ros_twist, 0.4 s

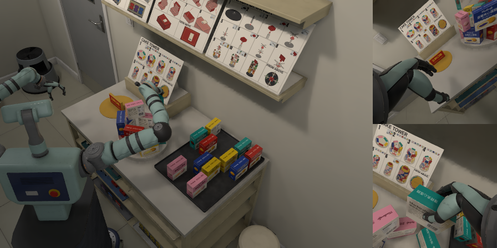R 551 -458 294, 31 26 -91, 67 -75 1, 41, tips 13 13 104, 17 66 105, 3 66 105. L 614 108 255, -14 -12 -98, -65 76 0, 61, tips 12 -3 104, 18 -76 105, 3 -76 105. Base. Camera -842 -600 1417, 72 -2 -69, -2 -100 1

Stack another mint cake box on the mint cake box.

right_twist: {linear: {x: 0.001, y: -0.001, z: -0.152}, angular: {x: 0.00, y: 0.00, z: 0.00}}
right_gripper: {position: 0.026}
right_thumb: {thumb_x: 0.000, thumb_y: 0.000, thumb_z: 0.000}
right_index: {index_x: 0.000, index_y: 0.000, index_z: 0.000}
right_middle: {middle_x: 0.000, middle_y: 0.000, middle_z: 0.000}
left_twist: {linear: {x: 0.000, y: 0.000, z: 0.000}, angular: {x: 0.00, y: 0.00, z: 0.00}}
left_gripper: {position: 0.061}
left_thumb: {thumb_x: 0.000, thumb_y: 0.000, thumb_z: 0.000}
left_index: {index_x: 0.000, index_y: 0.000, index_z: 0.000}
left_middle: {middle_x: 0.000, middle_y: 0.000, middle_z: 0.000}
cmd_vel: {linear: {x: 0.000, y: 0.000}, angular: {z: 0.000}}
